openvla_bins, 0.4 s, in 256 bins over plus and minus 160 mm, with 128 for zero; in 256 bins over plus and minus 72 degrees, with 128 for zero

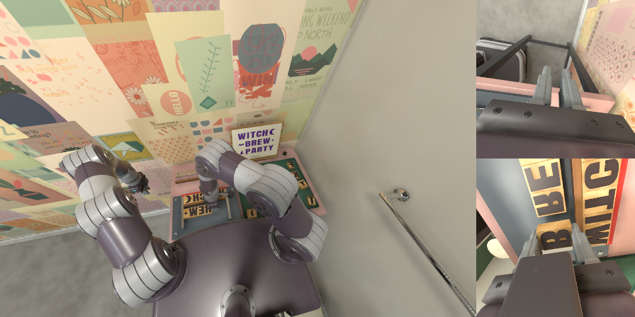R -122 245 842, 0 58 82, -20 -80 57, 49. L -503 177 870, 0 58 82, -20 -80 57, 17. Base. Head -12 54. Camera 896, 0 -58 -81

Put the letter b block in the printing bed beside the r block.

128 144 148 128 127 128 106 128 128 128 128 128 128 46 128 128 128 128 128
